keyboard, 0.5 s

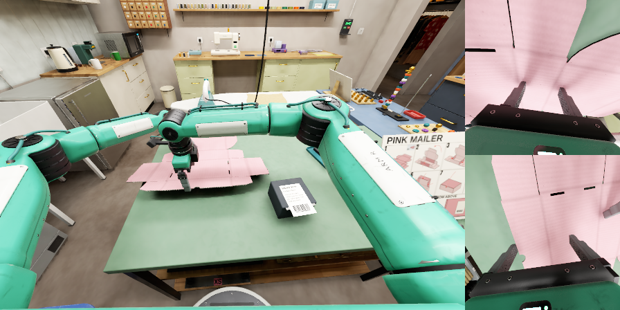R -157 431 378, 0 100 2, -8 -2 100, 110. L -195 505 598, 49 87 4, -7 0 100, 69. Base. Head -1 41. Camera 523, 0 66 75, 100 0 0

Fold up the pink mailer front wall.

R> a4 r81 w52
